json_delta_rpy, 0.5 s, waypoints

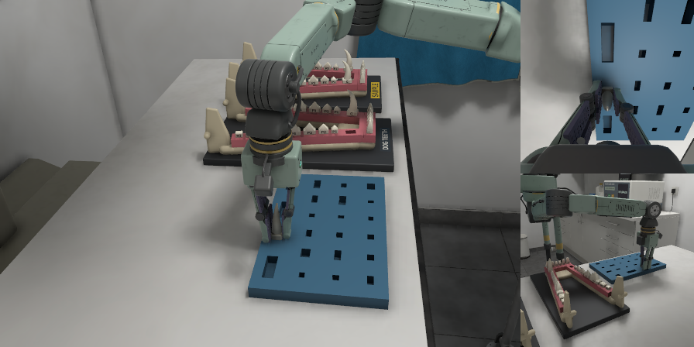R 704 316 39, 0 0 -100, -100 4 0, 17. Camera 599 960 538, 16 -84 -52, -99 -15 -7

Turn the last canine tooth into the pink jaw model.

{"arm": {"position": {"x": -2.5, "y": -7.5, "z": 54.3}, "rotation": {"roll": 0.1, "pitch": 0.0, "yaw": 2.5}, "grip": 0.10}}
